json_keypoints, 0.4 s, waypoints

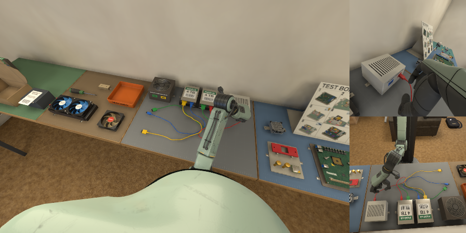R 683 -95 79, 28 7 -96, 39 -92 5, 19, tips 23 30 129, 23 83 131, 8 52 90, -13 49 80. Base. Head 23 54. Camera 97 28 743, 55 23 -81, 39 -92 0
{"arm": {"points": [648.9, -103.4, 194.1, 674.9, -76.9, 78.3, 690.2, -112.8, 80.1], "thumb": [22.6, 29.6, 128.7], "index": [22.9, 83.4, 130.7], "middle": [8.3, 52.2, 89.7], "ring": [-13.3, 48.7, 79.7]}, "base": [0.0, 0.0, 0.000], "head": [0.397, 0.936]}

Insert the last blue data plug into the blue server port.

{"arm": {"points": [622.0, 26.6, 194.1, 634.3, 62.5, 78.5, 662.8, 34.8, 79.8], "thumb": [22.8, 29.6, 129.0], "index": [22.6, 83.7, 130.5], "middle": [8.3, 52.2, 89.8], "ring": [-13.3, 48.9, 79.0]}}
